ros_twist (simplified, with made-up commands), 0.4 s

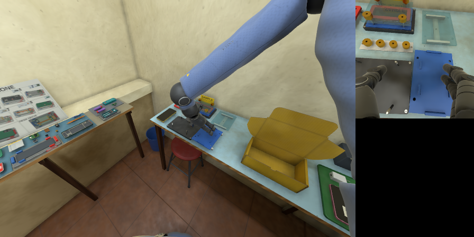R 698 -67 57, 47 -29 -83, -51 -86 2, 138, tips 0 -82 177, 15 79 178, -15 80 179. Base. Camera 140 8 580, 76 9 -64, 12 -99 0

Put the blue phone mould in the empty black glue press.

twist: {linear: {x: 0.004, y: 0.002, z: -0.021}, angular: {x: 0.00, y: 0.00, z: 0.00}}
gripper: {position: 0.139}
thumb: {thumb_x: 0.000, thumb_y: 0.000, thumb_z: 0.000}
index: {index_x: 0.000, index_y: 0.000, index_z: 0.000}
middle: {middle_x: 0.000, middle_y: 0.000, middle_z: 0.000}
cmd_vel: {linear: {x: 0.000, y: 0.000}, angular: {z: 0.000}}
